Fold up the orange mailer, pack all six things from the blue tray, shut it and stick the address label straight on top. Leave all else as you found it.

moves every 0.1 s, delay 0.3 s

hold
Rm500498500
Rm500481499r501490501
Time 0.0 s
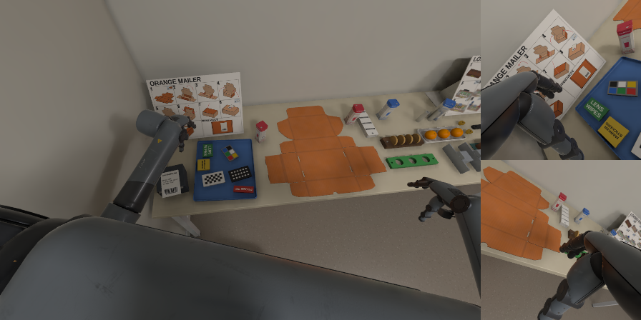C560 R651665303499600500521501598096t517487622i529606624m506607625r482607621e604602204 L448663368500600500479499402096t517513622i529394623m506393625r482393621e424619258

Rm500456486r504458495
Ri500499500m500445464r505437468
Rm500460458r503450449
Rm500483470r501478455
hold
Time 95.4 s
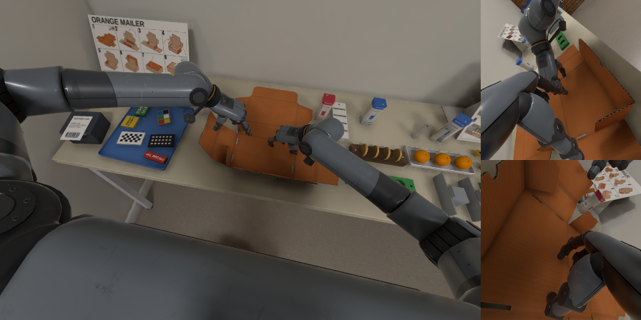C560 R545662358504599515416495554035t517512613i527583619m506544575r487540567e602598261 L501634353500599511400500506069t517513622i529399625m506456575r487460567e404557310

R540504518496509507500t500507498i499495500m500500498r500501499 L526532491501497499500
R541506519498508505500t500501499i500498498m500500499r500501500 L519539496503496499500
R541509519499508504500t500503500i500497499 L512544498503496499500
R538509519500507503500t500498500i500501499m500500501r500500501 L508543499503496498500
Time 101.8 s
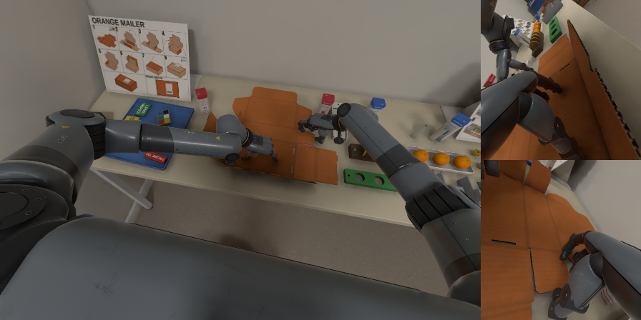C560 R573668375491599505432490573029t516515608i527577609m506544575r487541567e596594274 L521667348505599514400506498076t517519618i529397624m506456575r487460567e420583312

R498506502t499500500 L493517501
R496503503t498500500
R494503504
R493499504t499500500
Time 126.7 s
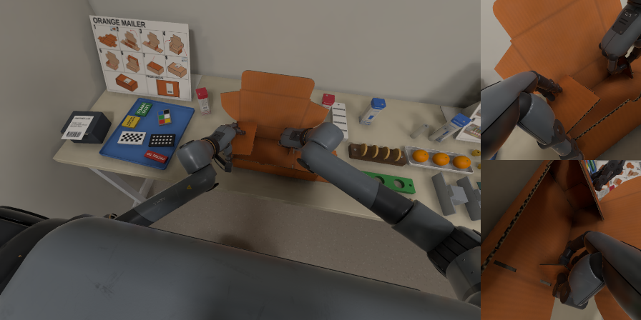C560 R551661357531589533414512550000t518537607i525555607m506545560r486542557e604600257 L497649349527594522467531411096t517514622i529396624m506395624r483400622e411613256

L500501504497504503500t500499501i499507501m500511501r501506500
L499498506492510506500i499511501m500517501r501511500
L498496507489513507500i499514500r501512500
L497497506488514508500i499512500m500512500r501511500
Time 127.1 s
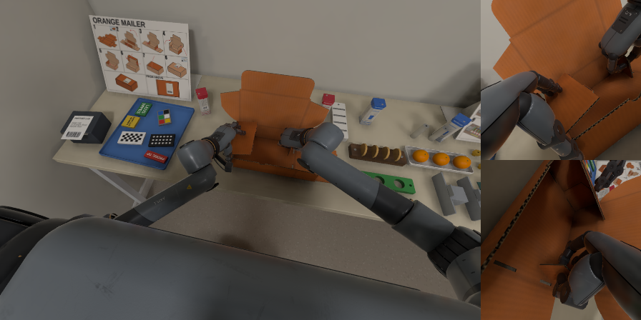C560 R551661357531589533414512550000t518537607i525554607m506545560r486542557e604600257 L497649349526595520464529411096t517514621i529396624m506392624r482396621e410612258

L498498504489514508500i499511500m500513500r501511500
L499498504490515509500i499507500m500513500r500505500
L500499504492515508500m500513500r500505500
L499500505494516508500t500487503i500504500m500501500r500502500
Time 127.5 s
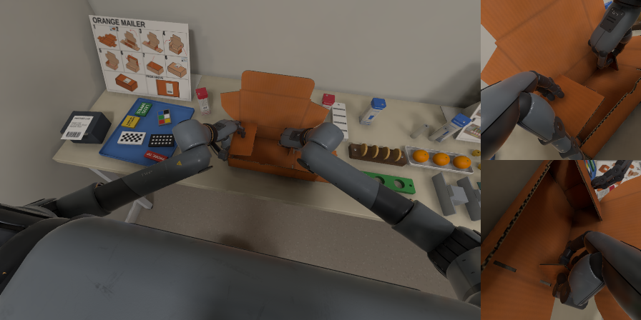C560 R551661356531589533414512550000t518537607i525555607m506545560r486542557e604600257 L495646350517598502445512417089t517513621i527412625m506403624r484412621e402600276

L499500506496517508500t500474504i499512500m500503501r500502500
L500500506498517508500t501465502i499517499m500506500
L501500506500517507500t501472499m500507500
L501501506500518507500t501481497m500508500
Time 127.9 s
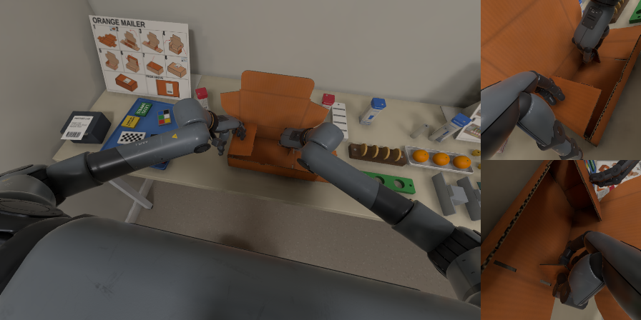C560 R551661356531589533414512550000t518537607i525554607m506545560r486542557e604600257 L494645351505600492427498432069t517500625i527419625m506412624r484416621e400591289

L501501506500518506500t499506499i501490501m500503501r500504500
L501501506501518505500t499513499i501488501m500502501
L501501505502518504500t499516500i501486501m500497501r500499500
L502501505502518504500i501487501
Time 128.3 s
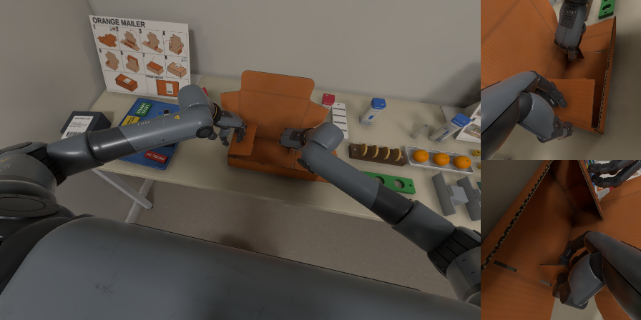C560 R551661356531589533414512550000t518537607i525554607m506545560r486542557e604600257 L494644352493600493412491454033t518474624i526430624m506420624r484417621e402585296

L503502504502518503500i501488500m500497500
L504503504502518502500i501491500
L504504504502518501500i501493500
L504504504502519501500
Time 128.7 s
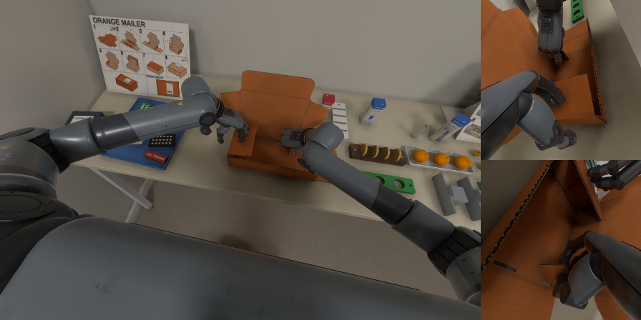C560 R551661357531589533414512550000t518537607i525555607m506545560r486542557e604600257 L494644354487599500403487478055t517489624i527418625m506417625r484416621e404582301

L504504503503519501500
L503504503503518500500i500498500
L503503503502513500500i500499500
hold
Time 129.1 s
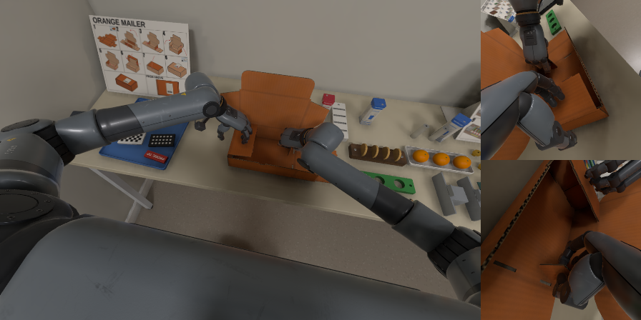C560 R551661356531589533414512550000t518537607i525554607m506545560r486542557e604600257 L495644354487599508401486505059t517490624i527413625m506417625r484416621e407580304

Li500501500
Li500501500
Lt500499500i500499500m500501500r500501500
L502509503498500499500t500495500i500505500m500505500r500505500
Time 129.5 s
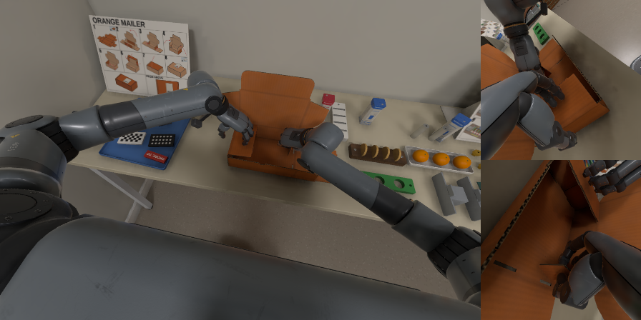C560 R551661356531589533414512550000t518537607i525554607m506545560r486542557e604600257 L496644355488599511402487516059t517490624i527413625m506417625r484416621e408580305

L504516504497500495500
L503521505496499494500t500496500i500505500m500505500r500505500
L501522507496499494500t500496500i500505500m500505500r500505500
L499523508496499495500i500505500m500505500r500505500
L497523508496499496500t500496500i500505500m500504500r500505500
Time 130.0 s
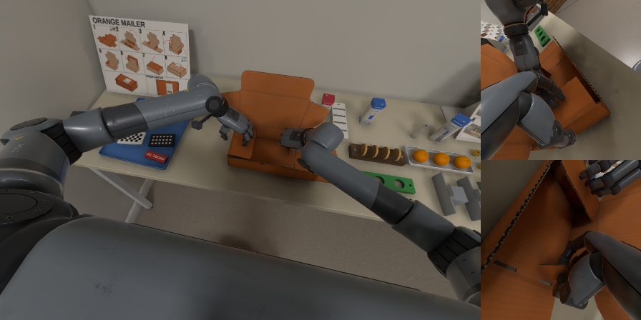C560 R551661357531589533414512550000t518537607i525554607m506545560r486542557e604600257 L497648355494600508402493517049t517486624i527418625m506422624r485421621e409583305

L495523508496500498500t500496500i500505500m500499500r500506500
L494523508497500500500t500496500i500505500r500505500
L494522507497499501500t500496500i500505500r500501500
L493521506t500496500i500499500
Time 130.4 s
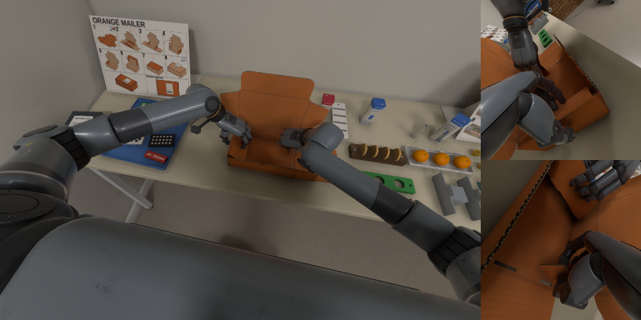C560 R551661357531589533414512550000t518537607i525554607m506545560r486542557e604600257 L496656357501600502402500517040t517481624i526424625m506425624r485427621e411586304

L495515505t500496500
R501514501 L498508504t500496500
Lt500495500
R502514501 L501503503t500496500
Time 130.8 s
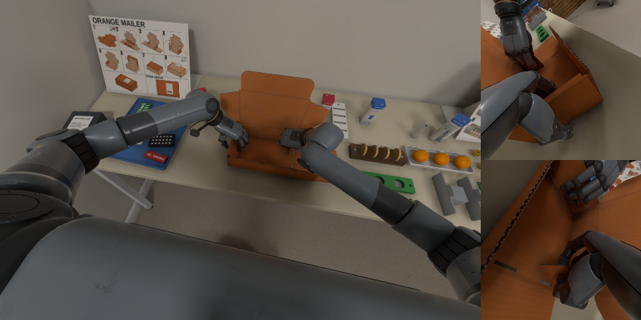C560 R551661356531589533414512550000t518537607i525554607m506545560r486542557e604600257 L494664358500600500401500517035t517477624i526426625m506424624r485427621e414589304

Lt500496500
Lt500497500
Lt500496500
Lt500496500
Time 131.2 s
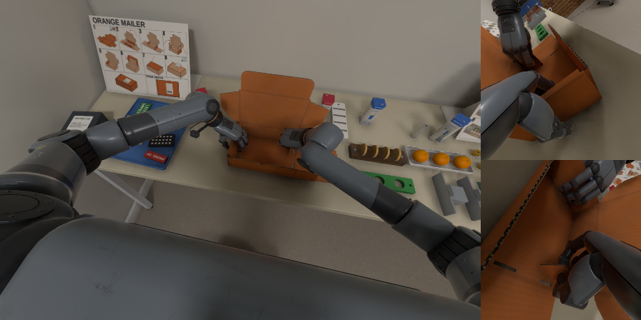C560 R551661357531589533414512550000t518537607i525554607m506545560r486542557e604600257 L494664358500600500401500517031t517472624i526425625m506424624r485427621e414589304

Lt500496500
L501503503t500496500
Lt500496500
Lt500496500
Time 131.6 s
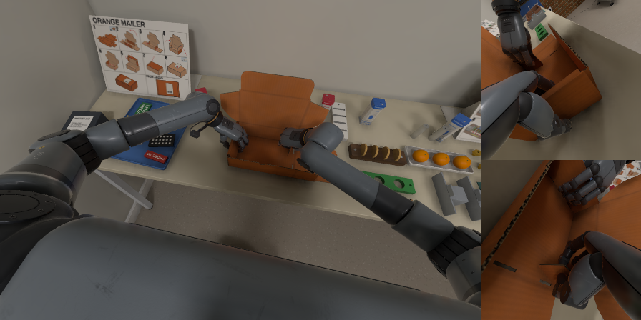C560 R551661357531589533414512550000t518537607i525554607m506545560r486542557e604600257 L494664358500600500401500517026t517467624i526425625m506424624r485427621e414589304

Lt500496500
Lt500496500
Lt500494498i500504500m500502500
Lt502484493i499510498m500505499r500503499
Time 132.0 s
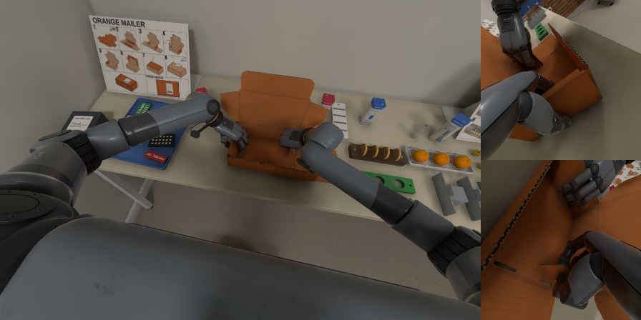C560 R551661357531589533414512550000t518537607i525554607m506545560r486542557e604600257 L494664358500600500401500517022t517463624i526425625m506424624r485427621e414589304

Lt503476488i499514497m500507498r500505499
Lt503477489i499512497
Li499509498m500504500r500503500
Lm500503500r500503500
Li499508498
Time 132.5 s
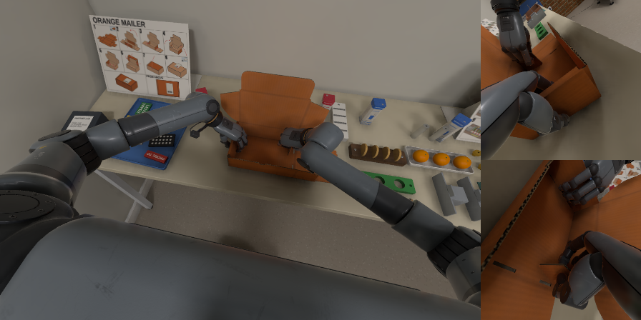C560 R551661357531589533414512550000t518537607i525554607m506545560r486542557e604600257 L493665358499600500401499517007t517456621i525434623m506430623r485430621e414589304

Lt503481492r500503499
R501503502499500500500t501512495i499493496m500500502 B500500500
R502506501t500503499i500498499m500500501 Lm500502499
R502508500t500499500i500501500 Lt502481491i499509498m500503500
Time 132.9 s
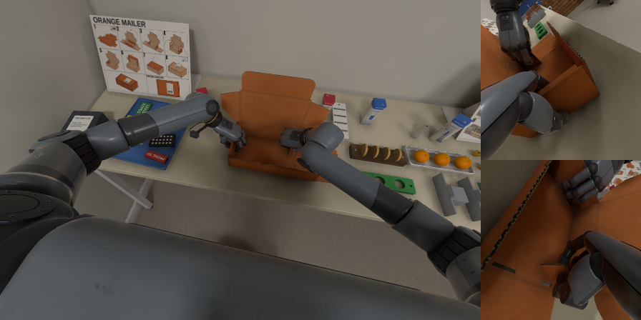C560 R551661357531589533414512550000t518537607i525554607m506545560r486542557e604600257 L493665358499600500401499516005t517455621i525435623m506433623r486433621e414589304

R501504497498500500500t500498500 Lm500503499
R500495497t500498499i500503500 Li499510497m500504499
R500480498t500498500i500503500 Li499511497
R499467497t500494500i500507500m500499503r500499502
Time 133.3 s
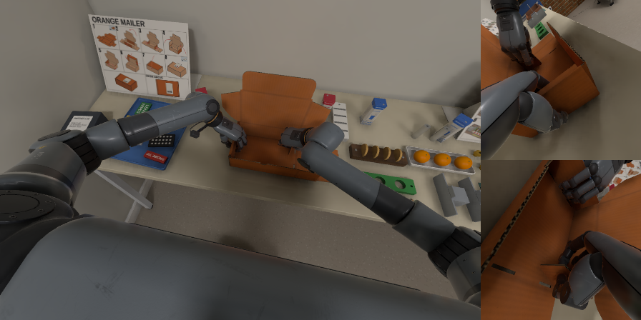C560 R551661356531589533414512550000t517535608i525554607m506545560r486542557e604600256 L493665358500600500401500517004t517454621i525434624m506432623r486432621e414589303

R496460495500501501500t500489500i501512501m500500507r500499505
R493461493499502503500t500486501i501516502m500500508r500498506 Lt503482492
R487471490499505506500t500484505i502518506m500501507r500499506
R481482486499508509500t500484511i501518513m500500506r500499505
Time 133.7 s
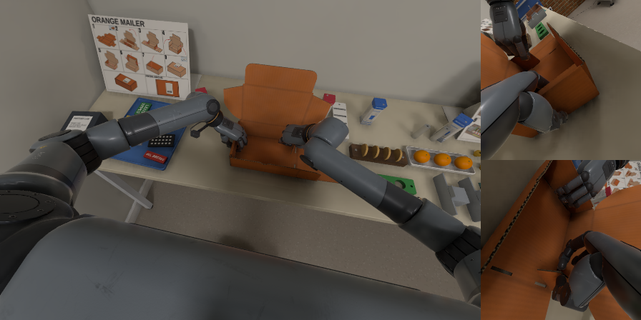C560 R551651354531590532414512550005t517531608i525560607m506544563r487542558e607596255 L494665357500600500401500517004t517454621i525434624m506432623r486432621e414589303

R477493483498510512500t499484514i501516515m500499505
R474498481497511513500t500489510
R473500481498512513500 Lm500505498
R472500481498512513500t500498501m500500501
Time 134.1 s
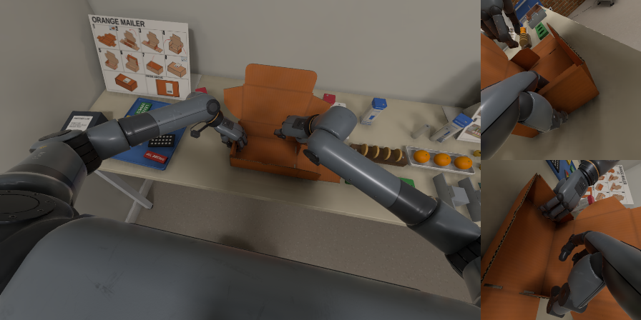C560 R544640349524593528418504557037t517511616i527584619m506544572r487540565e607598252 L494665357500600500401500517004t517454622i525434624m506432623r486432621e414589303

R471501481498511514500
R471502482500511513500
R469505486502511511500
R467507490505511509500
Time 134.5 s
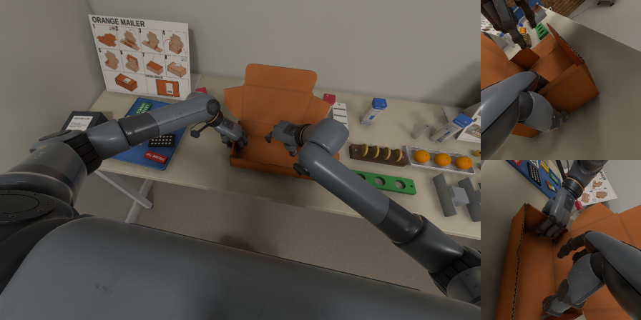C560 R532640341510597521430492571048t517503624i528590625m506544575r487540566e601607245 L494665357500600500401500517004t517454622i525434624m506432623r486432621e414589303

R463510495509510506500
R459512498513510504500
R458514501515510502500
R460513501514508501500
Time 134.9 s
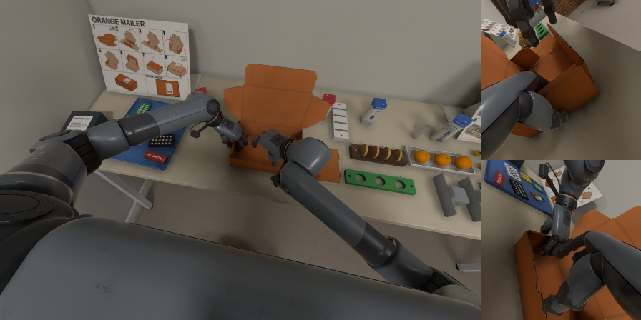C560 R518642336498597525445478580048t517502624i528590625m506544575r487540566e587617236 L494665357500600500401500517004t517454622i525434624m506432623r486432621e414589303

R475508500509504500500
hold
R500501500 L501500500t502483493m500506498r500504499
R501501500
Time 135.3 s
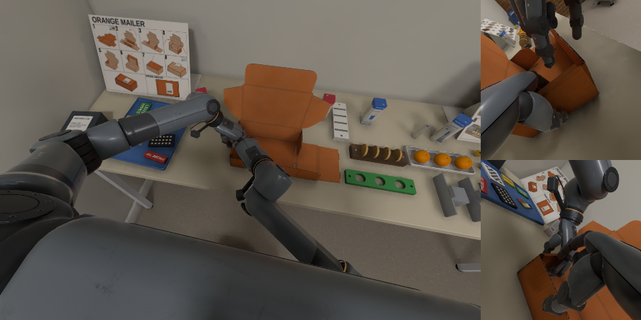C560 R501647337499590543456461581048t517502624i528590625m506544575r487540566e568623227 L494665358500600500401500517004t517454622i525433624m506432623r486432621e414589303

R501502500500500501500
R504508502
R506515503500499501500 Lt503482492i499512497m500507498
R506517501
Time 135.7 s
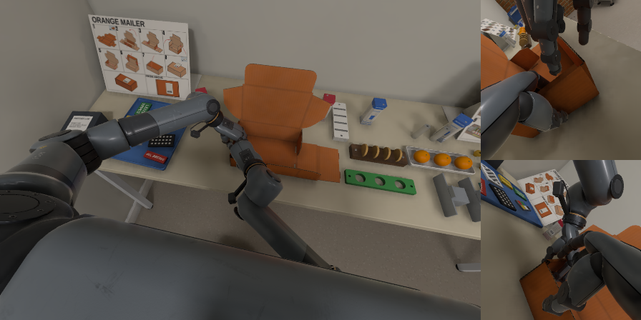C560 R501647337500589545456460580048t517502624i528590625m506544575r487540566e567623227 L494665357500600500401500517004t517454622i525434624m506433623r486432621e414589303

R506516499i500499500
R507520499
R507523499i499493501
R508526499i499489502 Li499513496m500507497
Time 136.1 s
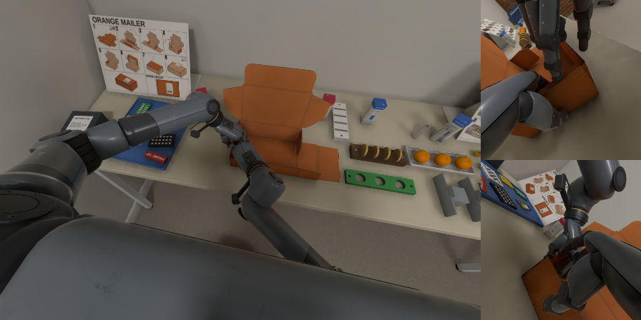C560 R502651337497589546456457579050t517502624i528594625m506544575r487540566e568623225 L494665358500600500401500517004t517454622i525434624m506433623r486432621e414589303

R509527499i498483503
R508524500i498476504
Ri497469505
Ri496465505
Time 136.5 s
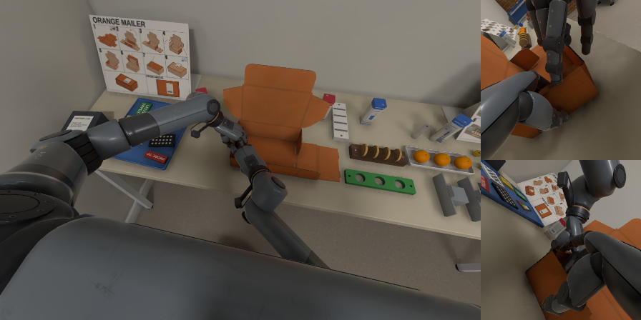C560 R503654337495587549456454577057t517502624i529608621m506544575r487540566e568623223 L494665358500600500401500517004t517454622i525434624m506433623r486432621e415589304

Ri496461504
Ri496458504 Lt502487495i500509498m500505498r500503499
R507521500i496455503 Lt501496499i500503500m500502500r500501500
Ri495452501 Lt500501500i500499500m500499500r500499500
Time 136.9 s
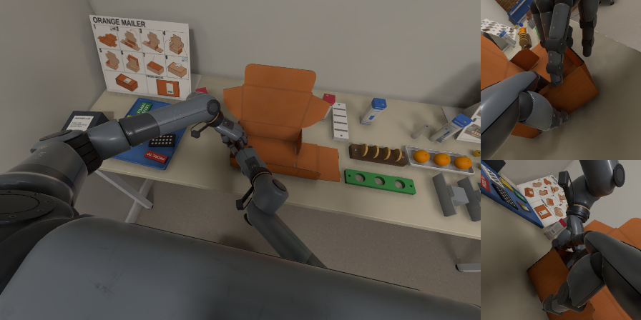C560 R503655337494586550456453576057t517502624i529609620m506544575r487540566e568623222 L494665358500600500401500517004t517454622i525434624m506433623r486432621e415589304

Ri495452500 Lt500501500i500499500m500499500r500498500
Ri495452500 Lt500502499i500498499m500498499r500498500
Ri495452499 Lt500502500i500498500m500498500r500498500
Lt500509500i501494500m500493500r499494500
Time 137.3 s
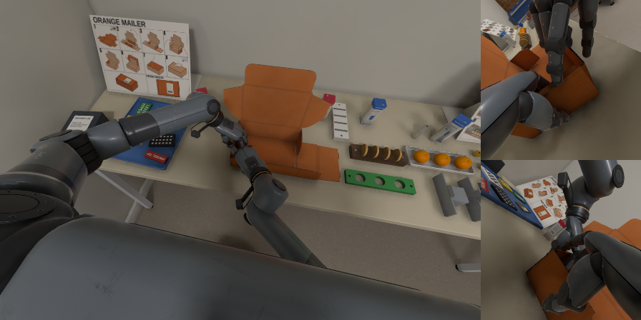C560 R503654338493586550457452576056t517502624i529605622m506544575r487540566e567623222 L494664358500600500401500517008t516456623i525432625m506431624r485431621e415589304

Lt500517501i501492500m500491501r499493500
Lt500516501i501493500m500492501
Lt500511501i500498500m500498501r500499500
Lt500505500i500503500m500503500r500502500
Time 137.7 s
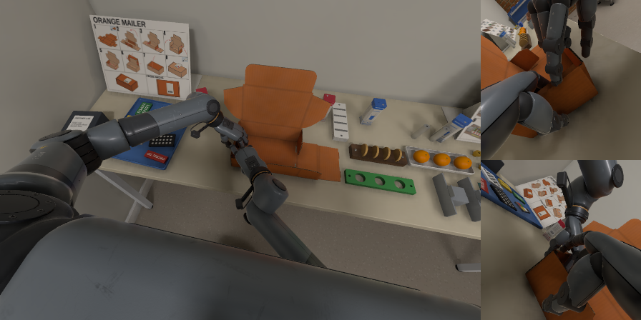C560 R503654338493586551457452576055t517502623i529604622m506544575r487540566e567623223 L494664358500600500401500517023t517464623i526426625m506424624r485425621e415589304

Li500505500m500505500r500503500
Li500505500m500505500r500504500
Lt500501500i500504500m500504500r500504500
Li500503500m500504500r500504500
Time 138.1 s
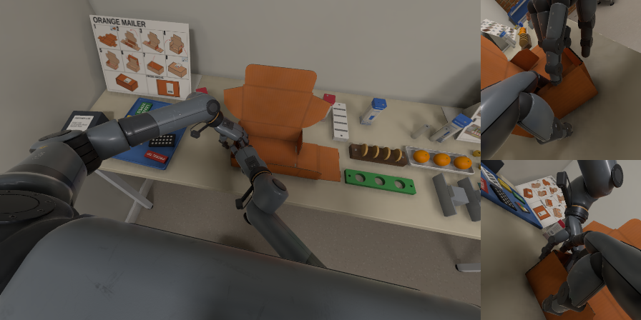C560 R503654338493586550457452576055t517502623i529603622m506544575r487540566e567623223 L494664358500600500401500517034t516475623i526426625m506424625r485425621e415589304

Lm500503500
Li500502500
hold
Lm500501500r500501500
Li500502500
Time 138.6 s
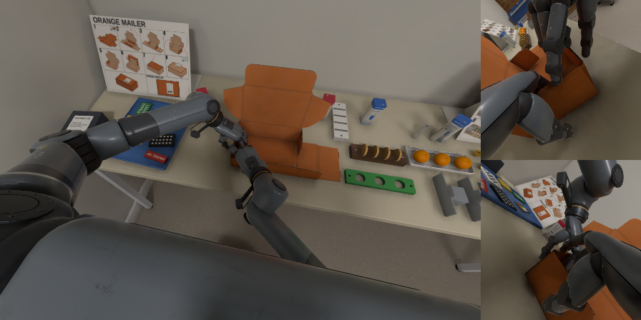C560 R503654338493586550457452576055t517502623i529603622m506544575r487540566e567623223 L494664358500600500401500517030t516476623i526429625m506429625r485429621e415589304

Lm500502500r500501500
Lt500497500i500501500m500504500r500503500
Lt500496500i500500499m500501500r500505500
Lt500496500i500499500r500500499
Lt500496500r500499500
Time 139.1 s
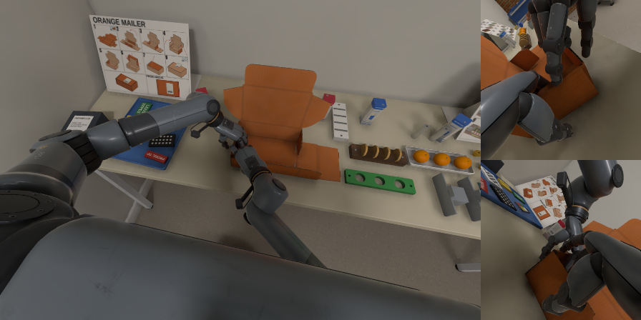C560 R503654338493586550457452576055t517502623i529603622m506544575r487540566e567623223 L494664358500600500401500517028t516475623i526430625m506431625r485430621e415589304

Lt500496500
Lt500496500
Lt500496500
Lt500496500
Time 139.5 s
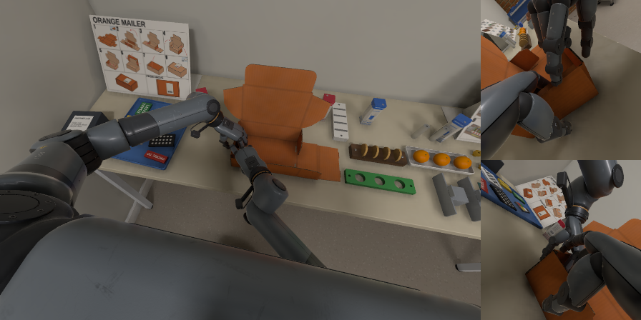C560 R503654338493586550457452576055t517502623i529603622m506544575r487540566e567623223 L494664358500600500401500517024t516470623i526429625m506430625r485430621e415589304

Lt500497500
Lt500497500
Lt500497500
Lt500497500
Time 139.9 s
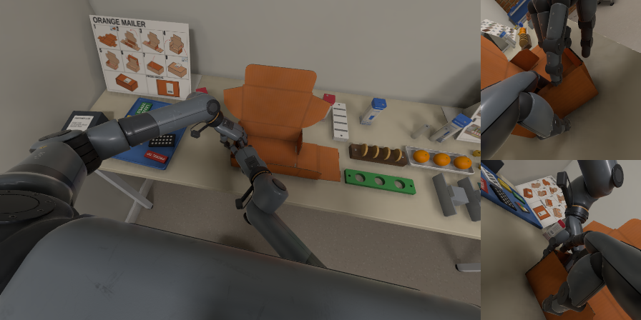C560 R503654338493586550457452576055t517502623i529603622m506544575r487540566e567623223 L494664358500600500401500517019t517466623i526429625m506430625r485430621e415589304

Lt500497500
Lt500497500
Lt500497500
Lt500497500
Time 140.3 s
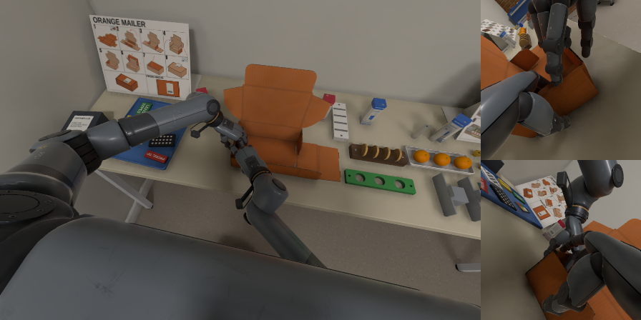C560 R503654338493586550457452576055t517502623i529603622m506544575r487540566e567623223 L494664358500600500401500517016t517462624i526429625m506430625r485430621e415589304

Lt500498499i500503499m500502499r500501500
Lt501491496i499508498m500505498r500502499
Lt503482492i499512497m500508498r500504499
Lt503480490i499514496m500509497r500504499
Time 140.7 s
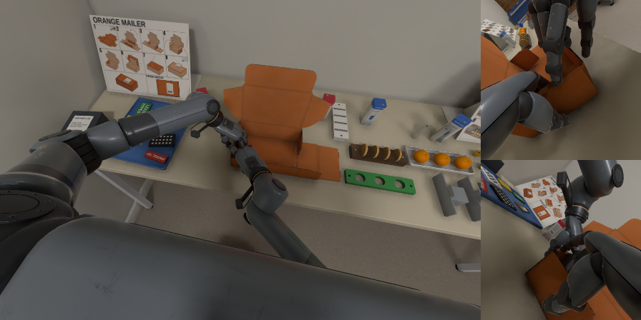C560 R503654338493586550457452576055t517502623i529603622m506544575r487540566e567623223 L494664358500600500401500517012t517459623i526430625m506430625r485430621e415589304

hold
Li499513496r500503499
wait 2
R508522499
R507516499
R506509500
R505504500493501495500
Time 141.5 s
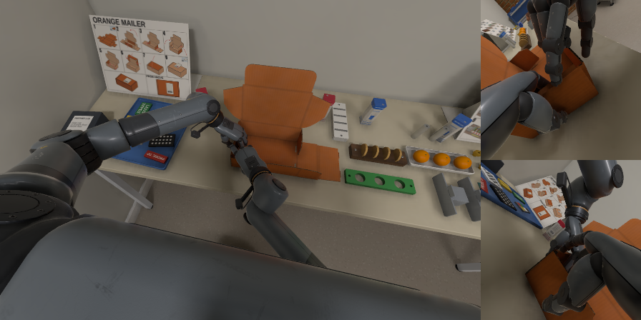C560 R503654338493586550457452576055t517502623i529603622m506544575r487540566e567623223 L494665358500600500401500517004t517453621i525433624m506432624r486432620e415589304

R504501500
R503497500495500496500e509499511
R502496500
R502500500i498480497
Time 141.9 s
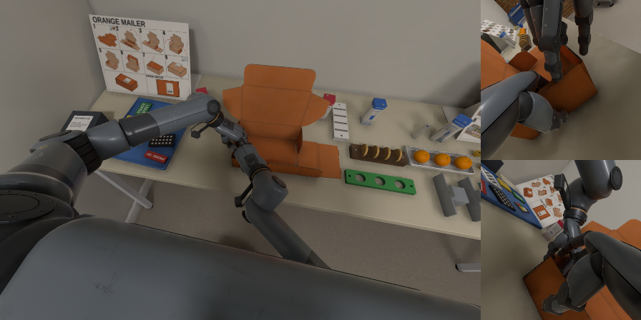C560 R503651338495587548456455578047t517502623i527588625m506544575r487540566e569622225 L494664357500600499401500517004t518453621i525432624m506432624r486432620e414589303

Ri501510502
R500499500i502527504
Ri502526502
hold
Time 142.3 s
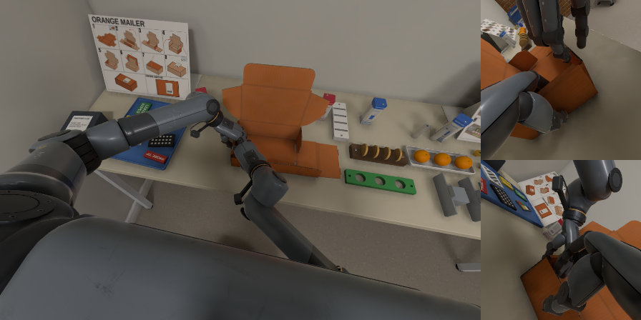C560 R503649337497589545455459579033t517502623i525560622m506544575r487540566e570622227 L494664357500600500401500517004t517453621i525433624m506433624r486433620e414589303

Ri501506499
hold
Ri500501500
hold
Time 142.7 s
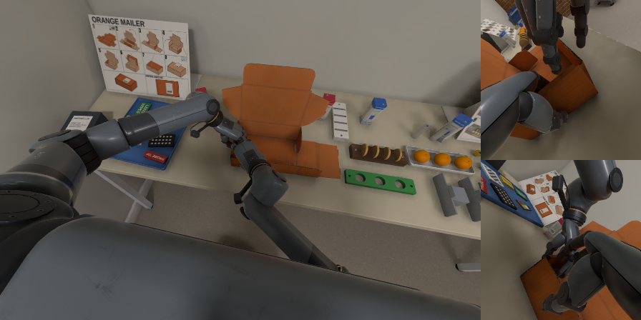C560 R503649337498589545455459579048t517502623i527589625m506544575r487540566e571622227 L494664357500600500401500517004t517453621i525433624m506433624r486433620e414589303

hold
R500500499 L500500499
R499499498 L500499497
R499499498
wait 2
R501501500
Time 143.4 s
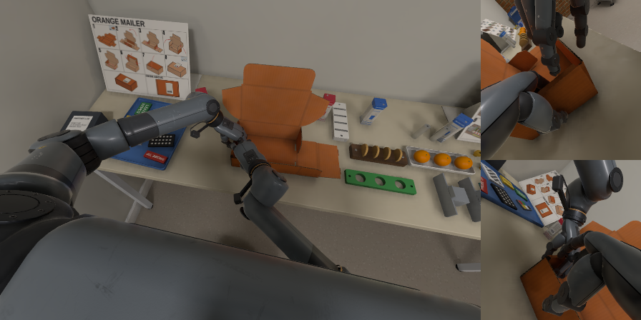C560 R503648337498589545455459579048t517502623i528590625m506544575r487540566e570622227 L494664357500600500401500517004t517453621i525433624m506433624r486433620e414589302

R504506501500498500500
R508511501500497499500 Lt502484492
R508513501
R507515499500499499500
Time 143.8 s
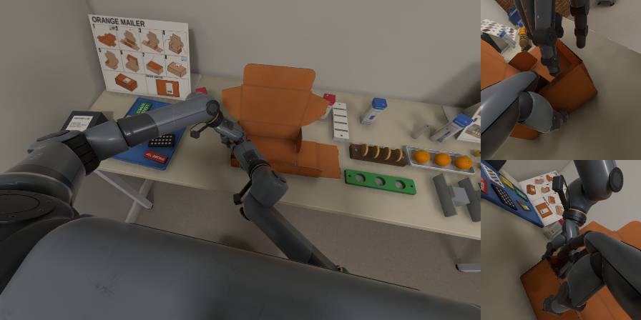C560 R503649337497589545454459579048t517502623i528590625m506544575r487540566e571622227 L494664357500600500401500517004t517453621i525433624m506433624r486433620e414589302

R507519499499500499500
R507522499i499492501
R507525499i499488502
R507527500i498483503
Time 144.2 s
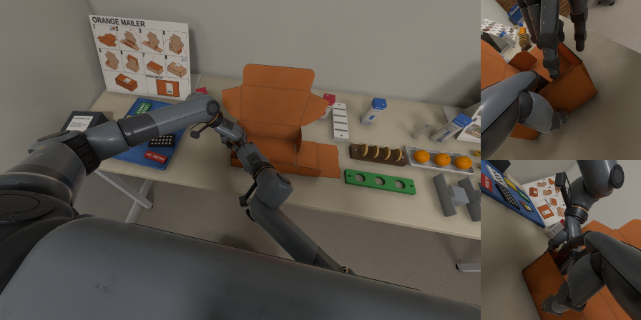C560 R505652337495588547452456576053t517502623i528599623m506544575r487540566e573622226 L494664357500600500401500516004t517453621i525433624m506433624r486433620e414589303

R506525501i498478504
Ri497472504
Ri497467504
Ri496463504
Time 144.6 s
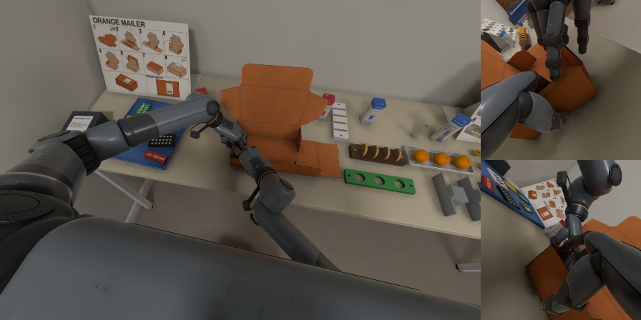C560 R506655336492586550452453574057t517502624i529609621m506544575r487540566e573622223 L494664358500600500401500516004t517454621i525433624m506433624r486433620e414589304

Ri496460503 Lt502487494i499510497m500505498r500501500
Ri496458502 Lt501496498i500503499m500502499
Ri496456501 Lt500501500i500499500m500499500r500499500
Ri496454500 Lt500501500i500499500m500499500
